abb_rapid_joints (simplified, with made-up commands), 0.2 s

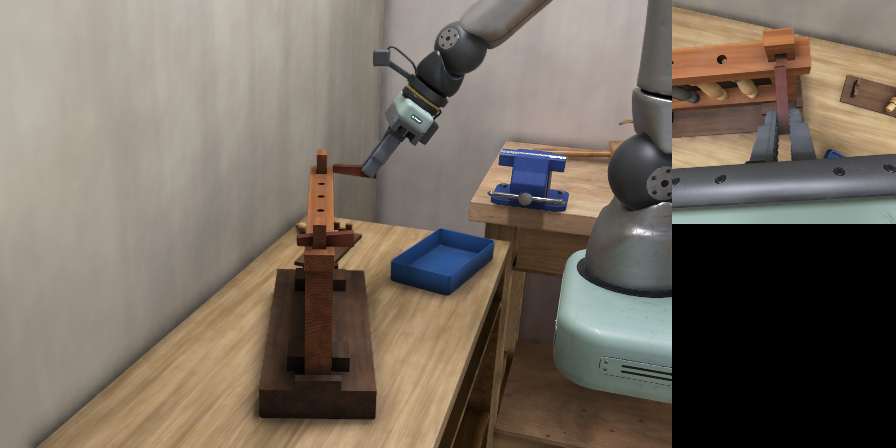R joints -18 -5 -17 139 35 16 -50, 446 42 233, 53 19 -83, 33 -94 -1, 11. Torso joints 407. Base. Camera 134 1178 568, 29 -89 -34, -95 -31 2
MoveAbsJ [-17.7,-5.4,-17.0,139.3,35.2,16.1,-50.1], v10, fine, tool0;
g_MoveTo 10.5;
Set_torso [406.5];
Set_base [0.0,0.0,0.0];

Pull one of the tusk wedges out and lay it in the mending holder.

MoveAbsJ [-21.7,-6.0,-21.6,141.4,47.5,13.2,-63.3], v100, fine, tool0;
g_MoveTo 0.2;
